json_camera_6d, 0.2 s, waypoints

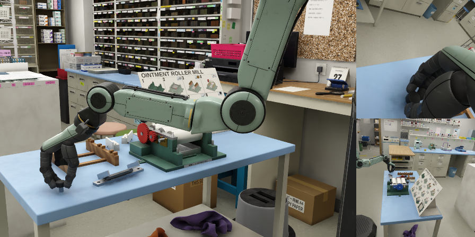R -310 167 1004, -1 97 22, -96 -7 26, 16, tips 19 39 148, 31 74 150, 8 74 149, -13 48 77. Base. Camera 420, 2 -98 -22
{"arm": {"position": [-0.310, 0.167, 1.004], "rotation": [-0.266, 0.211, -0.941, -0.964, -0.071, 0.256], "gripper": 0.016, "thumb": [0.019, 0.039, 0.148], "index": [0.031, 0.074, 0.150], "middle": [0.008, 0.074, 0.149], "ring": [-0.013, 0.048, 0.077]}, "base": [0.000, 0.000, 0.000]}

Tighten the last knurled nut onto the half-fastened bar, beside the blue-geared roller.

{"arm": {"position": [-0.283, 0.134, 1.017], "rotation": [-0.266, 0.211, -0.941, -0.964, -0.072, 0.256], "gripper": 0.001, "thumb": [0.021, 0.057, 0.143], "index": [0.029, 0.064, 0.147], "middle": [0.007, 0.065, 0.146], "ring": [-0.013, 0.049, 0.072]}, "base": [-0.001, 0.000, 0.000]}
